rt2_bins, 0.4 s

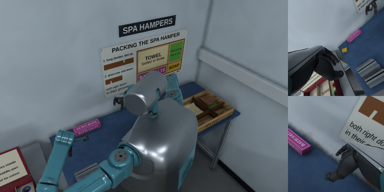R 537 -335 131, 8 27 -96, 96 -28 0, 49, tips 15 3 124, 15 90 125, 6 43 74. L 367 259 334, -1 0 -100, -93 36 1, 30, tips 15 -24 124, 21 -69 125, 4 -69 125. Base. Camera -303 643 1200, 42 -68 -60, -84 -54 2

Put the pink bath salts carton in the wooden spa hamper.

0 173 205 123 144 123 115 124 128 128 128 128 128 128 128 128 128 128 128 128 128 128 128 174 128 128 128 128 128 128 128 128 128 128 128 128
